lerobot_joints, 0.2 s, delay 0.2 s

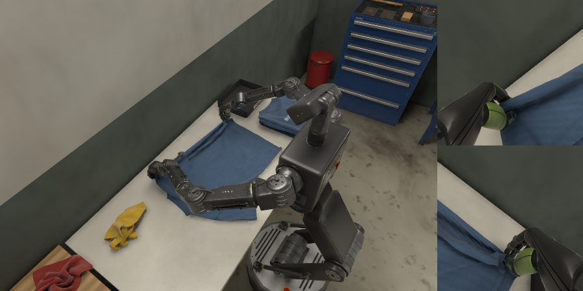R joints 84 37 -110 63 68 -34 44, 667 -288 51, 3 -1 -100, 100 -1 3, 0, tips 16 43 122, 21 58 125, 4 58 125, -13 54 122, -28 55 109. L joints 72 34 -88 58 51 -36 43, 701 260 52, 15 0 -99, -99 0 -15, 0, tips 16 -43 122, 21 -58 125, 4 -58 124, -13 -54 122, -28 -57 109. Torso joints 436. Base. Camera -187 815 1294, 44 -53 -73, -80 -60 -6
{"right_j1.pos": 84.1, "right_j2.pos": 37.3, "right_j3.pos": -110.5, "right_j4.pos": 62.8, "right_j5.pos": 68.3, "right_j6.pos": -34.2, "right_j7.pos": 44.4, "right_grip.pos": 0, "right_thumb_x.pos": 15.9, "right_thumb_y.pos": 42.8, "right_thumb_z.pos": 122.2, "right_index_x.pos": 21.5, "right_index_y.pos": 58.1, "right_index_z.pos": 124.9, "right_middle_x.pos": 3.9, "right_middle_y.pos": 57.9, "right_middle_z.pos": 125.0, "right_ring_x.pos": -12.6, "right_ring_y.pos": 53.7, "right_ring_z.pos": 121.6, "right_little_x.pos": -27.5, "right_little_y.pos": 55.4, "right_little_z.pos": 109.2, "left_j1.pos": 71.7, "left_j2.pos": 33.5, "left_j3.pos": -87.6, "left_j4.pos": 57.7, "left_j5.pos": 50.8, "left_j6.pos": -36.4, "left_j7.pos": 43.1, "left_grip.pos": 0, "left_thumb_x.pos": 16.3, "left_thumb_y.pos": -43.3, "left_thumb_z.pos": 122.0, "left_index_x.pos": 21.2, "left_index_y.pos": -58.5, "left_index_z.pos": 125.3, "left_middle_x.pos": 4.0, "left_middle_y.pos": -57.8, "left_middle_z.pos": 124.1, "left_ring_x.pos": -12.7, "left_ring_y.pos": -54.3, "left_ring_z.pos": 121.9, "left_little_x.pos": -27.8, "left_little_y.pos": -56.6, "left_little_z.pos": 109.1, "t1.pos": 436.1, "forward.pos": 0.0, "left.pos": 0.0, "turn_left.pos": 0.0}

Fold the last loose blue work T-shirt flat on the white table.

{"right_j1.pos": 79.4, "right_j2.pos": 35.7, "right_j3.pos": -110.2, "right_j4.pos": 59.3, "right_j5.pos": 49.9, "right_j6.pos": -24.5, "right_j7.pos": 59.5, "right_grip.pos": 0, "right_thumb_x.pos": 15.9, "right_thumb_y.pos": 45.8, "right_thumb_z.pos": 121.2, "right_index_x.pos": 20.5, "right_index_y.pos": 54.1, "right_index_z.pos": 123.9, "right_middle_x.pos": 3.9, "right_middle_y.pos": 56.9, "right_middle_z.pos": 124.0, "right_ring_x.pos": -12.6, "right_ring_y.pos": 55.7, "right_ring_z.pos": 121.6, "right_little_x.pos": -27.5, "right_little_y.pos": 57.4, "right_little_z.pos": 109.2, "left_j1.pos": 70.1, "left_j2.pos": 30.1, "left_j3.pos": -87.5, "left_j4.pos": 50.9, "left_j5.pos": 51.0, "left_j6.pos": -32.0, "left_j7.pos": 41.2, "left_grip.pos": 0, "left_thumb_x.pos": 16.3, "left_thumb_y.pos": -46.3, "left_thumb_z.pos": 121.0, "left_index_x.pos": 20.2, "left_index_y.pos": -53.5, "left_index_z.pos": 123.4, "left_middle_x.pos": 5.0, "left_middle_y.pos": -57.8, "left_middle_z.pos": 124.1, "left_ring_x.pos": -12.7, "left_ring_y.pos": -56.3, "left_ring_z.pos": 121.9, "left_little_x.pos": -27.7, "left_little_y.pos": -57.1, "left_little_z.pos": 109.1, "t1.pos": 437.4, "forward.pos": -0.1, "left.pos": 0.0, "turn_left.pos": 0.0}
